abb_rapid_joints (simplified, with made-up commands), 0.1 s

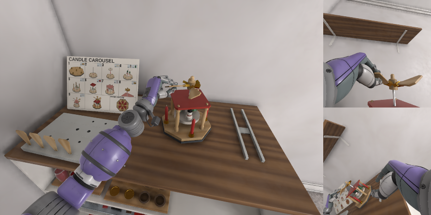R joints 1 58 38 85 139 -58 3, 437 -456 1020, 32 93 -18, 95 -33 1, 15, tips 15 26 125, 15 68 126, 7 43 74, -10 41 66. L joints 57 17 -26 89 118 2 -60, 684 47 1050, 72 -65 -23, -48 -23 -84, 0, tips 15 -36 125, 24 -51 126, 7 -52 126, -10 -42 57. Torso joints 418. Base. Head 9 36. Camera 177 13 1315, 80 12 -59, 15 -99 0
T_ROB_R: MoveAbsJ [0.5,57.8,37.5,84.7,139.3,-58.2,2.7], v10, fine, tool0;
T_ROB_R: g_MoveTo 15.1;
T_ROB_R: Set_thumb [15.0,25.7,124.7];
T_ROB_R: Set_index [15.2,68.2,125.8];
T_ROB_R: Set_middle [6.6,43.4,73.8];
T_ROB_R: Set_ring [-10.1,40.6,65.7];
T_ROB_L: MoveAbsJ [57.1,16.8,-25.9,88.7,117.6,1.9,-59.8], v10, fine, tool0;
T_ROB_L: g_MoveTo 0.0;
T_ROB_L: Set_thumb [15.1,-36.4,124.7];
T_ROB_L: Set_index [24.2,-50.5,125.8];
T_ROB_L: Set_middle [6.7,-51.9,125.9];
T_ROB_L: Set_ring [-9.8,-42.4,56.8];
Set_torso [418.4];
Set_base [0.0,0.0,0.0];
Set_head [8.9,36.3];

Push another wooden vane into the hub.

T_ROB_R: MoveAbsJ [0.5,57.8,37.6,84.7,139.3,-58.2,2.7], v10, fine, tool0;
T_ROB_R: g_MoveTo 15.0;
T_ROB_R: Set_thumb [15.0,25.2,124.7];
T_ROB_R: Set_index [15.0,68.0,125.8];
T_ROB_R: Set_middle [6.5,43.5,73.6];
T_ROB_R: Set_ring [-10.0,40.6,65.2];
T_ROB_L: MoveAbsJ [55.3,15.4,-28.9,93.3,122.3,13.4,-69.1], v200, fine, tool0;
T_ROB_L: Set_thumb [16.7,-46.3,121.7];
T_ROB_L: Set_index [22.7,-46.8,123.7];
T_ROB_L: Set_middle [6.2,-47.4,123.9];
T_ROB_L: Set_ring [-9.8,-42.4,56.7];
